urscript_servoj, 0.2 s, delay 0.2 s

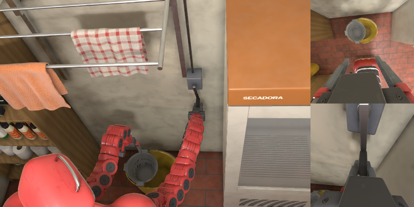R joints -6 13 15 12 42 -11 -26, 829 -315 884, 87 -3 -50, 0 -100 6, 22. L joints 21 12 -29 14 -45 -35 9, 593 33 799, 0 0 -100, 0 -100 0, 80. Torso joints 718. Camera -85 -419 2384, 52 19 -84, 9 -98 -16
servoj([-0.1026, 0.2339, 0.2684, 0.2112, 0.7313, -0.2005, -0.4478]) # right
rq_move(186) # right
servoj([0.3726, 0.2107, -0.5042, 0.2409, -0.7807, -0.6040, 0.1496]) # left
rq_move(0) # left
set_torso([0.718])

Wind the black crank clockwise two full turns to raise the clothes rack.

servoj([-0.1319, 0.2255, 0.2715, 0.2188, 0.7199, -0.1996, -0.3737]) # right
rq_move(205) # right
servoj([0.3718, 0.2088, -0.5052, 0.2434, -0.7855, -0.6048, 0.1430]) # left
